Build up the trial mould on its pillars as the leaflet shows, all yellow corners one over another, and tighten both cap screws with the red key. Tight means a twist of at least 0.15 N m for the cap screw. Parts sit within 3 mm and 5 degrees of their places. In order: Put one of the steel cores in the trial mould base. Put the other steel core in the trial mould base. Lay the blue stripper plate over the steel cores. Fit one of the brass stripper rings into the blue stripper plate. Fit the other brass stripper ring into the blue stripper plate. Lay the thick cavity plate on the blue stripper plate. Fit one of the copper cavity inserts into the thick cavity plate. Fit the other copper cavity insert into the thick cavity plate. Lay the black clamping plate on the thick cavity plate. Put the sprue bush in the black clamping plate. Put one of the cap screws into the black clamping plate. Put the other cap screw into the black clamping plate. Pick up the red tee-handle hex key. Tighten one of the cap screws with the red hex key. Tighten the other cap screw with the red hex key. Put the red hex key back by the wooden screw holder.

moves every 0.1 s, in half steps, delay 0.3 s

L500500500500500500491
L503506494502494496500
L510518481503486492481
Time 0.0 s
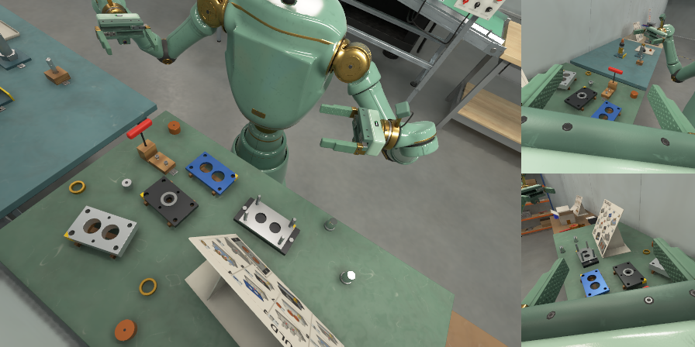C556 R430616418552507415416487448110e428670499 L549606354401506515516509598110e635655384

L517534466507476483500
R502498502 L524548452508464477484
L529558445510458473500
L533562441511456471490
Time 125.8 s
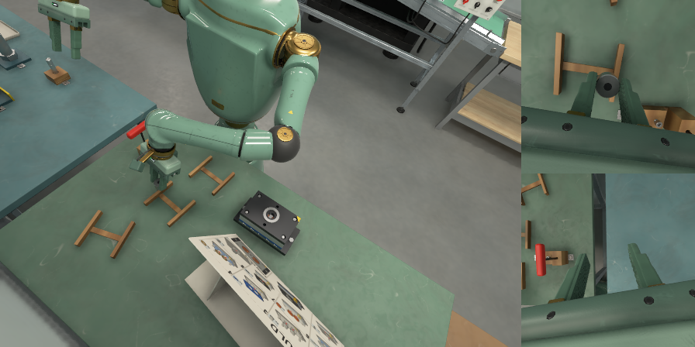C556 R383625417481588457409500541051e368607501 L447678348482596480425500567029e532624352

L604480475500484500500
L604478476500484498500
L604478475500482498500
L604478475500484498500
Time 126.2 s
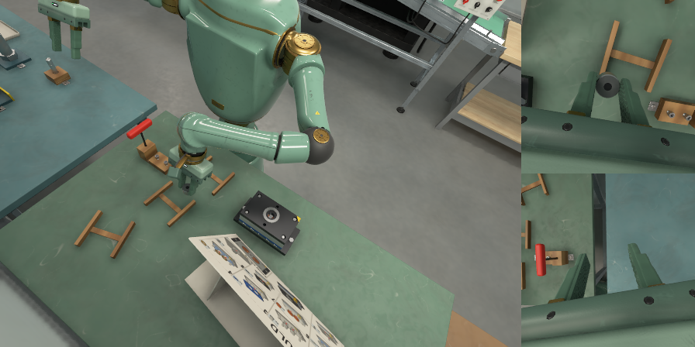C556 R383625417481588457409500541051e368607501 L469674343485597479418499557029e553621351

L604478475502484498500
L604478475500484500500
L606478474500482500500
L604480476500484498500
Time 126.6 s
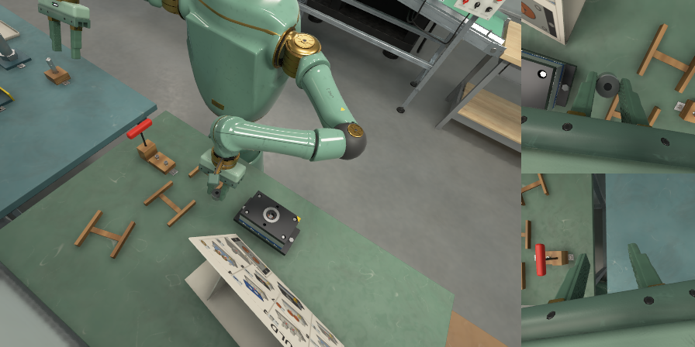C556 R383625417481588457409500541051e368607501 L493669337488596477411500546029e573618355

L600482477500484498500
L594490477500484500500
L583504480500486500500
L551522487
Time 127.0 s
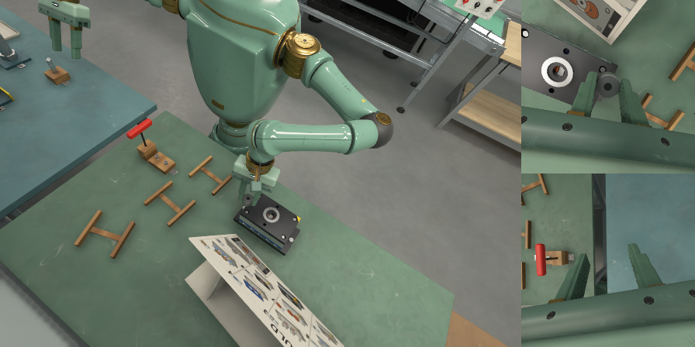C556 R383625417481588457409500541051e368607501 L513665332490596476407499536029e590615364

L520532496
L502524500
L500508500500498500500
L500498502
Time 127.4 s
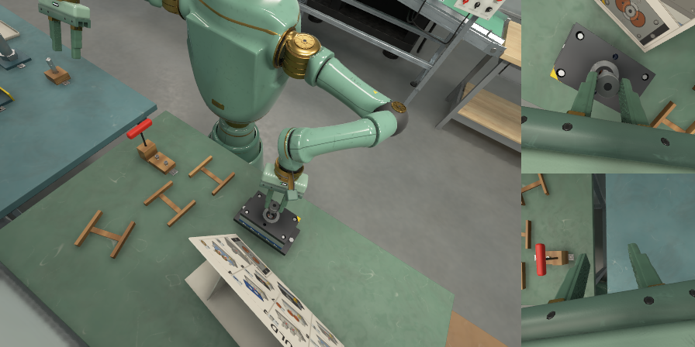C556 R383625417481588457409500541051e368607501 L531664328492596475404499526029e601614373

L500496502500500500500
hold
hold
hold
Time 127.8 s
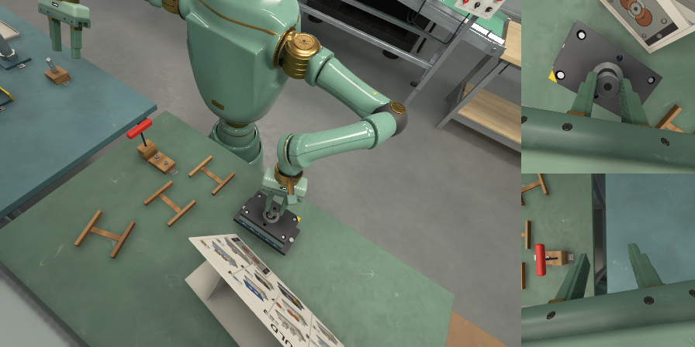C556 R383625417481588457409500541051e368607501 L532669327493597475403500525029e601615373

hold
L500500500
L498506500
L498508500
L498508500
L500510500
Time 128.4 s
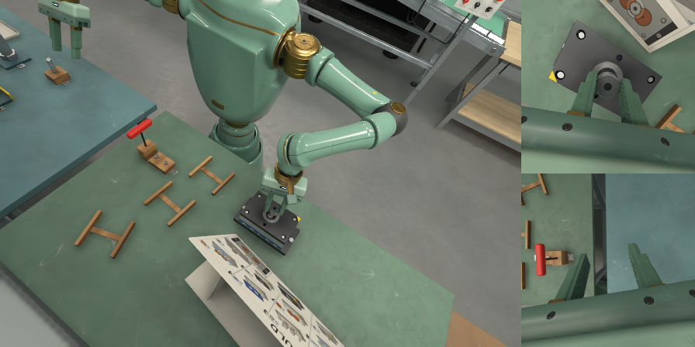C556 R383625417481588457409500541051e368607501 L532669327493597475403500526029e601615373

L500510500
L500510502
L500510502
L500510502
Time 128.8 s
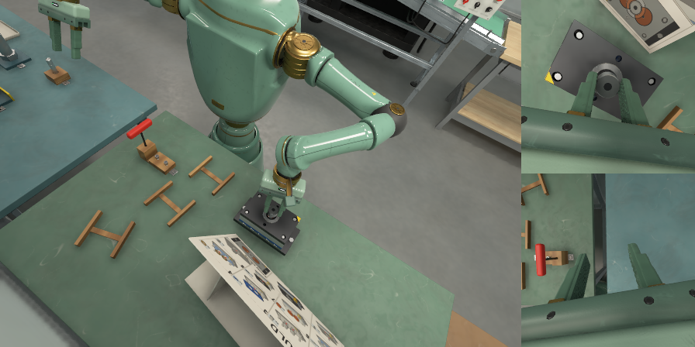C556 R383625417481588457409500541051e368607501 L532671327493597475403500526029e601615372

L500510500
L500510500
L500510502
L500508502
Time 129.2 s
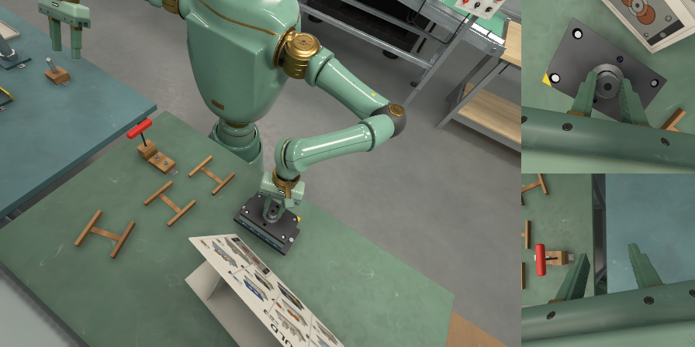C556 R383625417481588457409500541051e368607501 L532673327493597475403500526029e601616372

L500508502
L502506500
hold
hold
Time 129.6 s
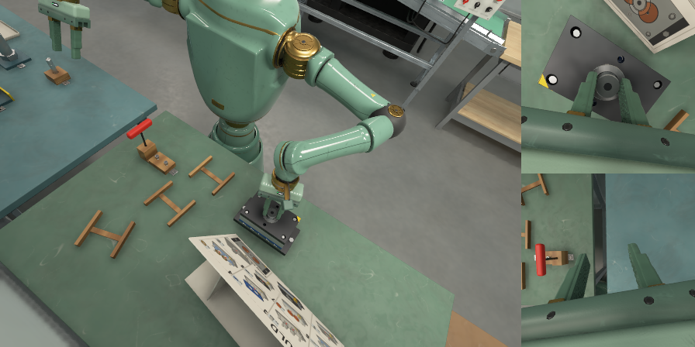C556 R383625417481588457409500541051e368607501 L532676327493597475403500526029e601616372

hold
L500500500500500500500
hold
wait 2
L500498500
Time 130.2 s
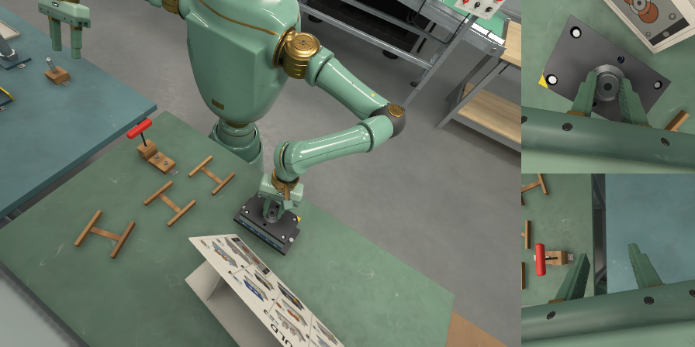C556 R383625417481588457409500541051e368607501 L532676327493596475403500526029e601616372

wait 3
L500500500500500500510
L500500500500500500508
hold
L500498502
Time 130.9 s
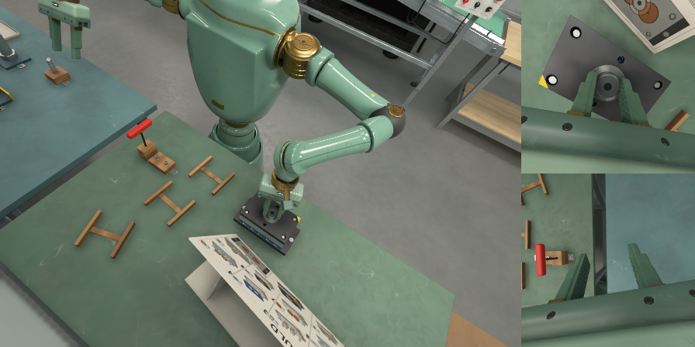C556 R383625417481588457409500541051e368607501 L532676327493597475403500526029e600616372

L500494502
L500478502
L493468507500504500497
L460474524500520500500
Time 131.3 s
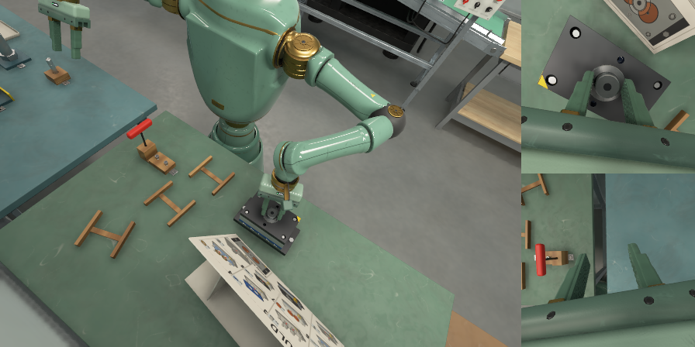C556 R383625417481588457409500541051e368607501 L531676327493597475403500526037e600616372

L427486541498538500496
L408496552498548500500
L403504557498550500500
L403508557500550502500
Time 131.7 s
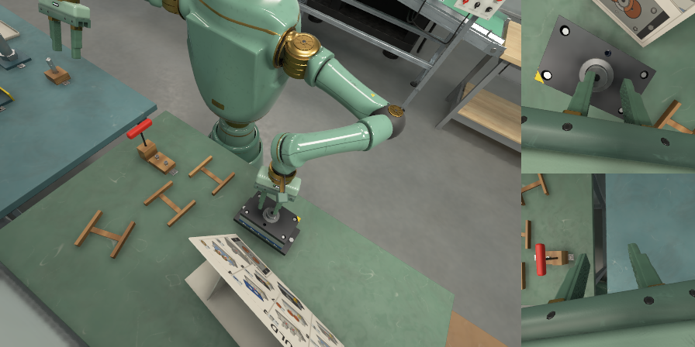C556 R383625417481588457409500541051e368607501 L526671330491596475406500535030e599616371

L403508557500550502497
L403508559500550502500e434512462
L403508559498552504500e425508465
L403508559498552504500
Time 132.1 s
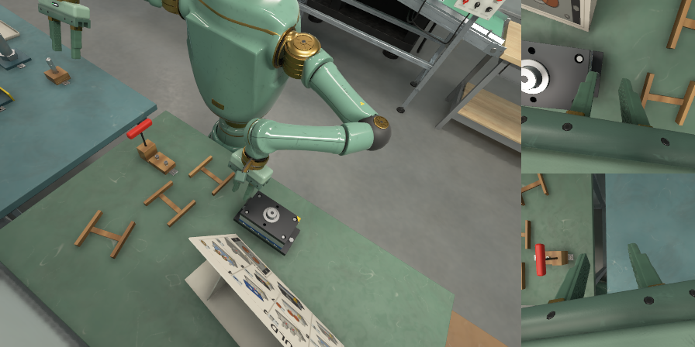C556 R383625417481588457409500541051e368607501 L506672342482596479425500566027e589619363

L403508559500550504500
L403508559500550502500
L405506559500550502500
L405506559500550504500
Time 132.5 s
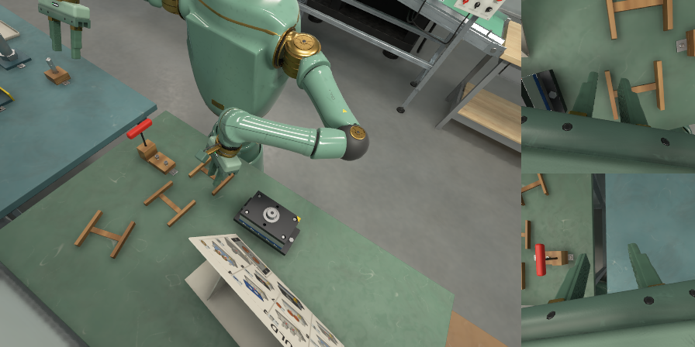C556 R383625417481588457409500541051e368607500 L485674355474596487455500589027e573621356

L405508559500550504500
L405508561500552504500
L405508559500550504500
L407508559500548504500
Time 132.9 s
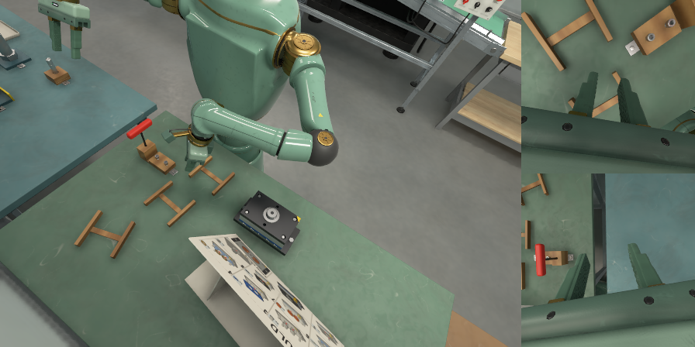C556 R383625417481588457409500541051e368607500 L464675367470595497490500599027e554624351

L418510552500544504500
L447518533500530502500
L475526514500514502500
L492518505
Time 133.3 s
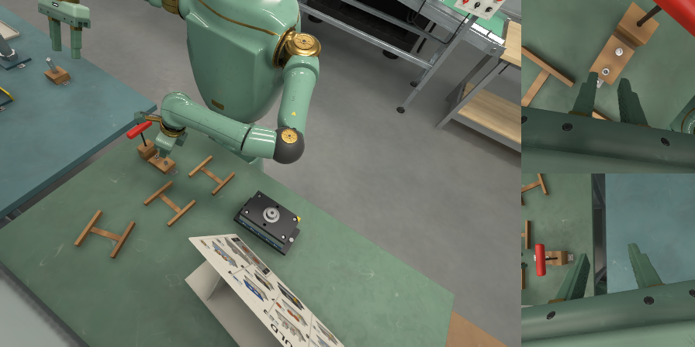C556 R383625417481588457409500541051e368607500 L445677380470595508526500597027e533625352

hold
L502500500
hold
hold
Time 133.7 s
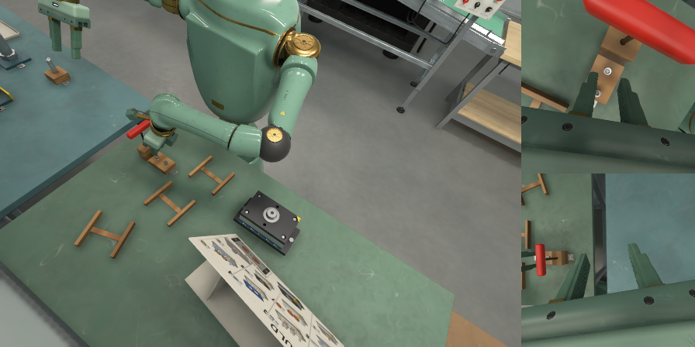C556 R383625417481588457409500541051e368607501 L439681383470595511536500593027e525628355

L500502500
L494516503
L488534505
L488542505502500500500
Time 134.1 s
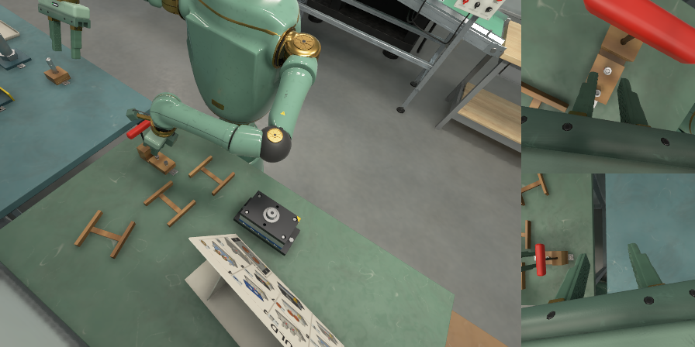C556 R383625417481588457409500541051e368607501 L439681383470595511535500594027e525628355

L490540503
L494532503500500502500
L496524502
hold
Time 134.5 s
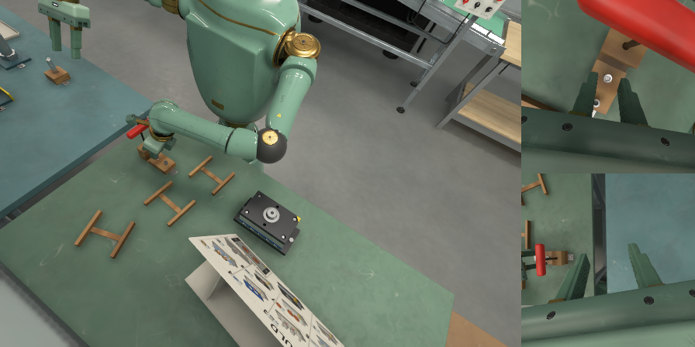C556 R383625417481588457409500541051e368607501 L437688383470595512535499594027e523631356

hold
hold
L500500502500500500473
hold
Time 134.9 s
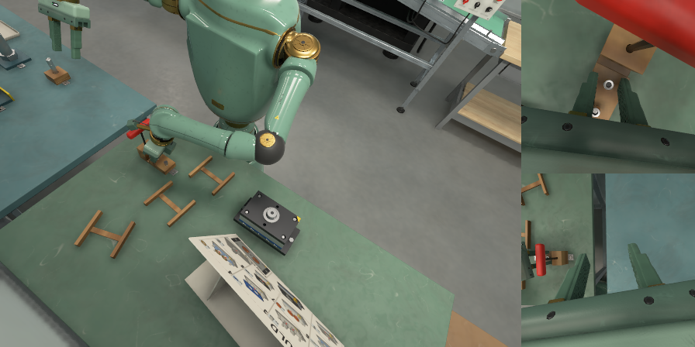C556 R383625417481588457409500541051e368607501 L436693384469594512535500594027e523634357

hold
L502500500
L502490500
L502472500
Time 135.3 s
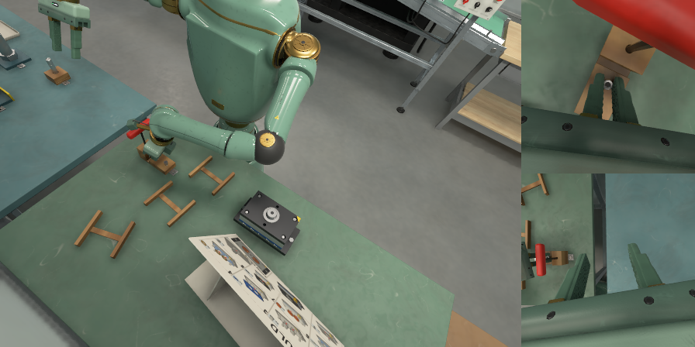C556 R383625417481588457409500541051e368607501 L436693384469594512535500594012e523634357

L508454495500496500500
L523444484500490500500
L541444470500480500500
L562450456500472498500
L574458447500466498500
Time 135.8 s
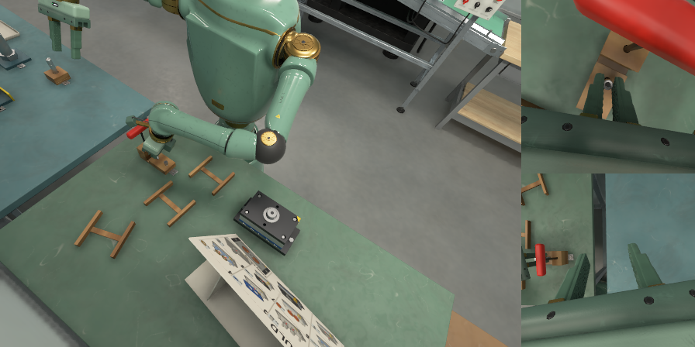C556 R383625417481588457409500541051e368607501 L437688383469594511534500594012e523632356

L577460443500462500500
L577466445500462500500
L581470442500462498500
L581476442500464498500
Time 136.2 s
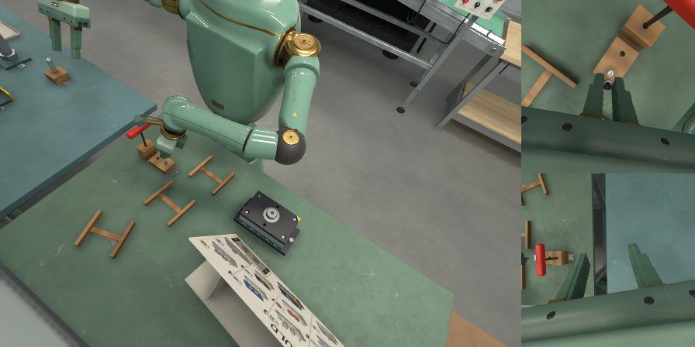C556 R383625417481588457409500541051e368607501 L449677375468594505516500599012e536626352

L583482442500464498500
L585488440500462498500
L587494440500462500500
L587496440500464500500
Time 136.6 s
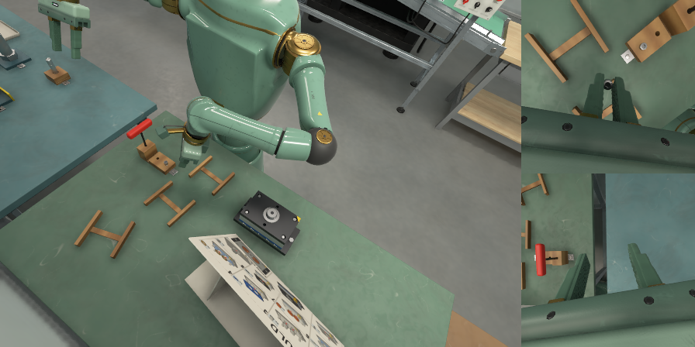C556 R383625417481588457409500541051e368607501 L465671363467594496489500599012e554622351

L587496440500464498500
L585496440500464498500
L585496440500462498500
L587492440500462500500
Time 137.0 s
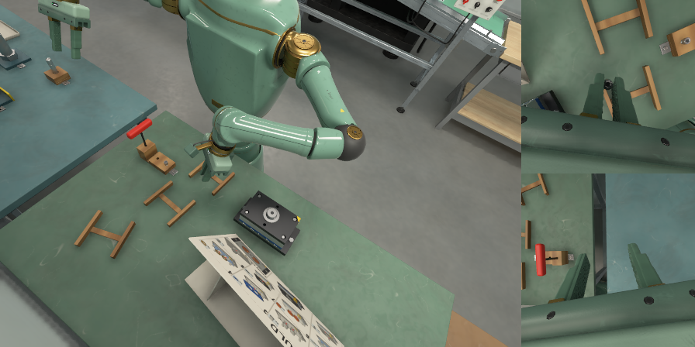C556 R383625417481588457409500541051e368607501 L481669352469594489466500594012e573620355

L585488442500464500500
L587486440500464498500
L587484440500462498500
L581490444498464500500
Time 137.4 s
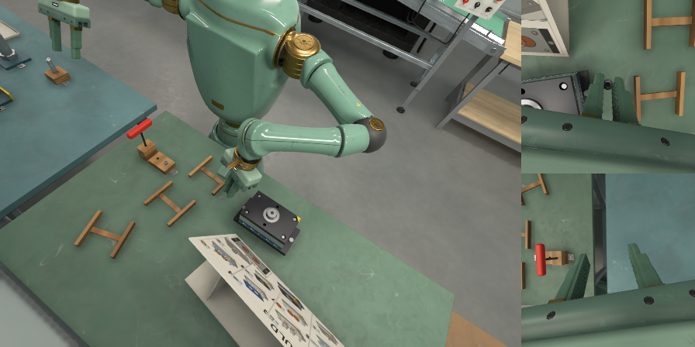C556 R383625417481588457409500541051e368607501 L501668337474595481439499579012e587618362

L578500449498466500500
L557516463500476498500
L528530481500488498500
L506530495
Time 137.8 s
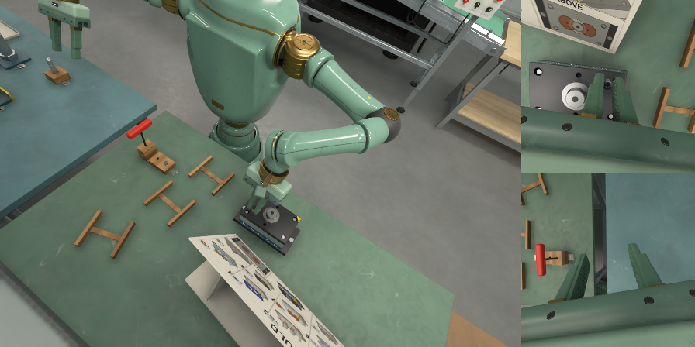C556 R383625417481588457409500541051e368607501 L519665325480595474420499561012e597616369

hold
L500502502
L500500502
hold
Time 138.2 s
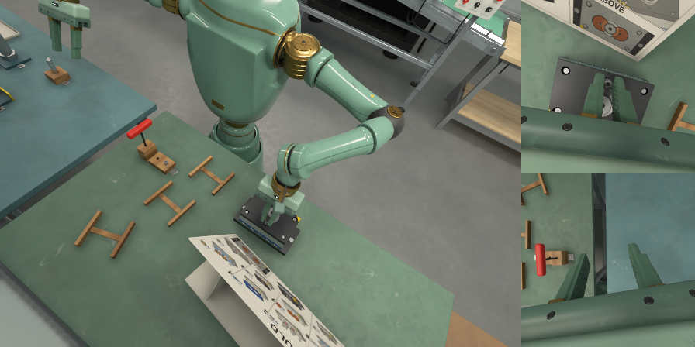C556 R383625417481588457409500541051e368607501 L527670320484595472414500551012e599616371

L500502502
L500504502
L500508502
L500510502
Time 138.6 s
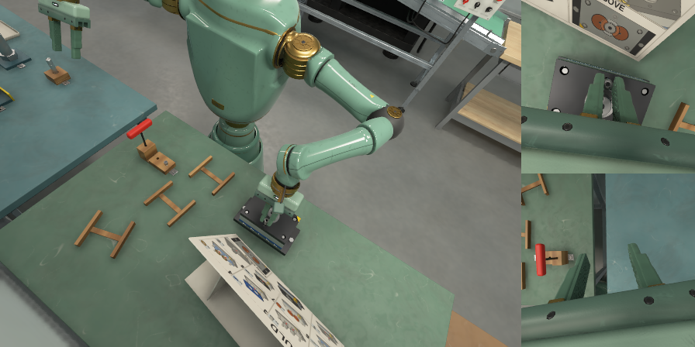C556 R383625417481588457409500541051e368607501 L527671320483595472414500551012e599616371

L500510502
L500510502
L500510500
L500510500
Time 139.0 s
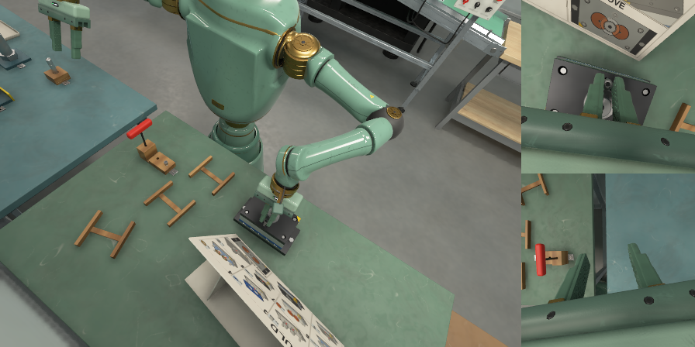C556 R383625417481588457409500541051e368607501 L526672320483595472414500551012e599617371

L500510502
L500510502
L500510500
L500510500
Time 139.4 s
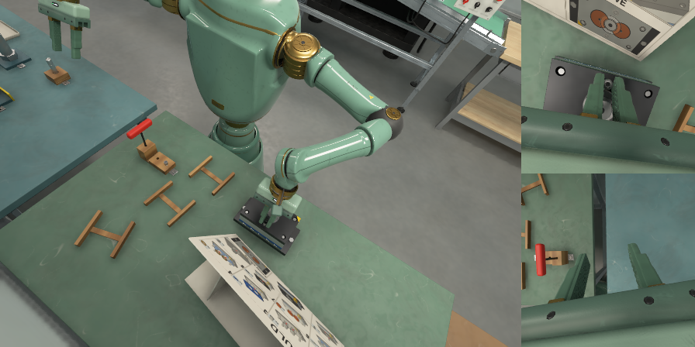C556 R383625417481588457409500541051e368607501 L526675320484595472414500551012e599617371

L500506500
L500506500500500502500
hold
hold
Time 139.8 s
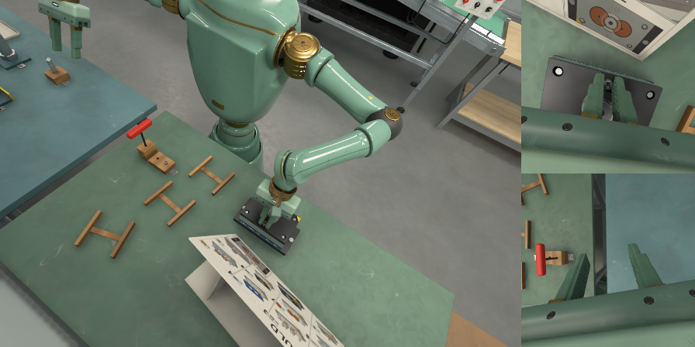C556 R383625417481588457409500541051e368607501 L526677320484595472414500551012e599618371

L500500500500500500500
hold
hold
hold
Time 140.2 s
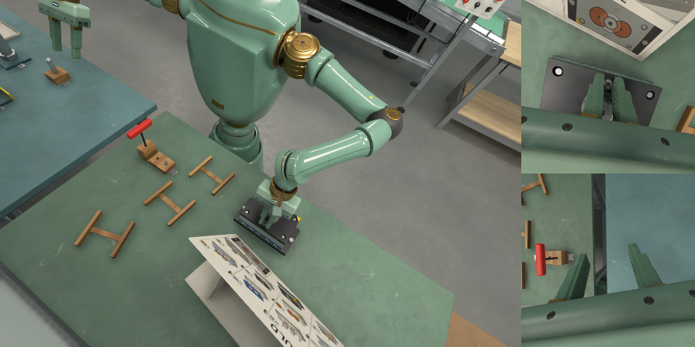C556 R383625417481588457409500541051e368607501 L526677320483594472414500551012e599618371

L500500500500500500510
L500500500500500500508
hold
hold
L500498500
